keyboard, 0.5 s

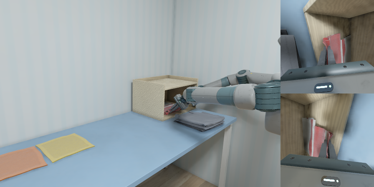R 394 514 1757, -49 72 49, 51 70 -51, 6. L 271 514 1634, -49 71 50, -50 -70 50, 5. Base. Camera 563, 0 22 98, 100 -1 0

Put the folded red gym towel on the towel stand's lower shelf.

R> a1 f2 x2 L> f1 w1 x1
